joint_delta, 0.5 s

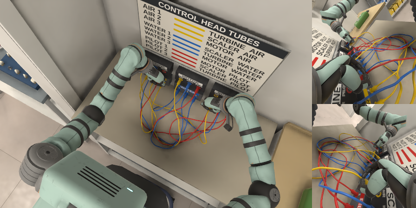R joints 60 45 -44 84 114 -82 -22, 537 -125 152, 10 -1 -100, 11 99 0, 0, tips 14 31 91, 16 44 92, 6 37 57. L joints 49 13 0 81 97 -128 -13, 541 118 150, 10 1 -100, -9 100 0, 0, tips 15 -32 90, 16 -43 92, 6 -38 53. Torso joints 317. Base. Camera 99 -122 1130, 34 19 -92, 47 -88 -1

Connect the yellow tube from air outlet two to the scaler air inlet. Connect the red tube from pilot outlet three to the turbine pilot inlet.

R505490503474501499482501t503516491i504485489m500500500 L507498504485487510485500t503480485i505519483m500500500
